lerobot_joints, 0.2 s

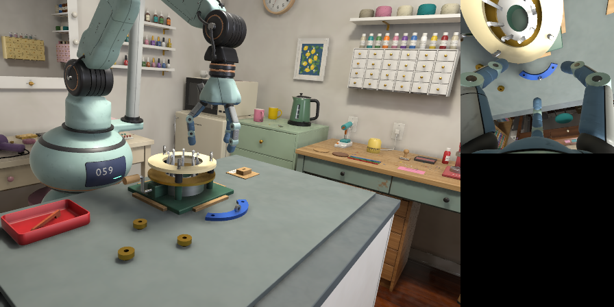R joints -2 30 85 0 60 -42, 553 16 170, 0 0 -100, 72 69 0, 94, tips 0 -60 147, 44 26 147, -46 27 147. Torso joints 310. Base. Camera 1036 -553 334, -59 76 -25, 78 63 7
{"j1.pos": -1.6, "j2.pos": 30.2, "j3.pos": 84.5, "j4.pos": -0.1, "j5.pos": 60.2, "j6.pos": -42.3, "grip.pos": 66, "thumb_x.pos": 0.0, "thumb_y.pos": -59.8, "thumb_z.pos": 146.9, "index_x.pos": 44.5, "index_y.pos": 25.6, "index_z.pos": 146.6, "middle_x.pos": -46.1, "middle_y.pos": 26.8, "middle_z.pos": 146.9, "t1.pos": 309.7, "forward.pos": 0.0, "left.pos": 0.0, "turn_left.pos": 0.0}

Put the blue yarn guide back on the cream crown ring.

{"j1.pos": -2.2, "j2.pos": 37.7, "j3.pos": 71.6, "j4.pos": 0.0, "j5.pos": 65.0, "j6.pos": -31.6, "grip.pos": 52, "thumb_x.pos": 0.0, "thumb_y.pos": -50.8, "thumb_z.pos": 146.9, "index_x.pos": 34.5, "index_y.pos": 19.6, "index_z.pos": 141.7, "middle_x.pos": -36.1, "middle_y.pos": 20.8, "middle_z.pos": 144.4, "t1.pos": 309.6, "forward.pos": -0.2, "left.pos": -0.1, "turn_left.pos": 0.0}
